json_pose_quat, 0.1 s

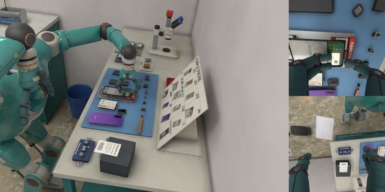R 308 -251 275, 0 0 -100, 0 100 0, 126, tips 0 -75 146, 12 74 147, -12 74 147. L 518 203 38, 3 -7 -100, 100 5 3, 26, tips 0 25 131, 12 -19 131, -12 -18 131. Base. Camera 693 -777 782, -7 79 -60, 98 15 9
{"right": {"position": [0.308, -0.251, 0.275], "rotation": [0.000, -0.001, -1.000, -0.001], "gripper": 0.126, "thumb": [0.000, -0.075, 0.146], "index": [0.012, 0.074, 0.147], "middle": [-0.012, 0.074, 0.147]}, "left": {"position": [0.518, 0.203, 0.038], "rotation": [0.035, 0.690, 0.723, -0.013], "gripper": 0.026, "thumb": [0.000, 0.025, 0.131], "index": [0.012, -0.019, 0.131], "middle": [-0.012, -0.018, 0.131]}, "base": [0.000, 0.000, 0.000]}

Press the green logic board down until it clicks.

{"left": {"position": [0.526, 0.198, 0.039], "rotation": [0.066, 0.687, 0.722, -0.058], "gripper": 0.023, "thumb": [0.000, 0.021, 0.130], "index": [0.012, -0.019, 0.130]}}
